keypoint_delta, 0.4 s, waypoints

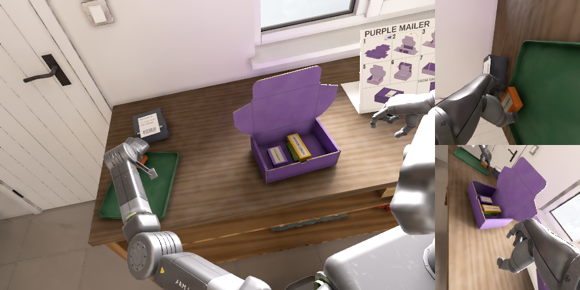R 416 624 538, -11 99 8, -83 -13 55, 33, tips 15 14 124, 15 80 125, 6 44 74, -10 40 66, -21 39 60. L -405 733 596, -49 85 21, -39 0 -92, 29, tips 15 -16 124, 15 -77 125, 7 -43 66, -10 -40 59, -21 -40 54. Base. Camera 770, -11 75 65, 99 14 0

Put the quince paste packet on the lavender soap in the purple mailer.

R501500500496499502503500497t500501501i500500500m500500500r500500500l500500500 L549413485507501525502500496t501485498i501514498m500499497r500499499l500499498 B500500500
